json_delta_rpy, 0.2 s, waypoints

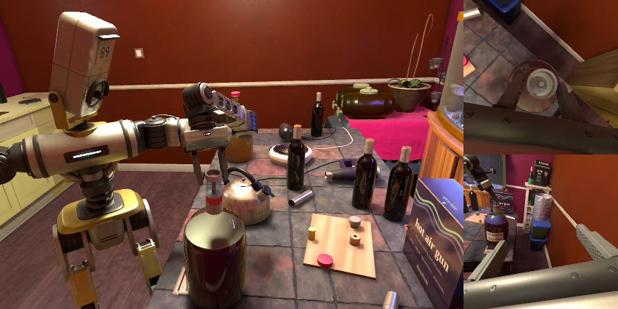R 248 -321 491, 71 69 -13, 68 -62 40, 110. L 423 254 365, 48 -10 -87, -14 -99 4, 52. Base. Camera 1028 -4 707, -82 42 -39, 48 88 -5

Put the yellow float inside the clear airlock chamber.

{"right": {"position": {"x": 0.0, "y": -0.1, "z": -0.1}}, "left": {"position": {"x": 1.0, "y": 1.2, "z": 23.6}, "rotation": {"roll": 0.0, "pitch": -0.1, "yaw": 0.0}, "grip": 0.38}}
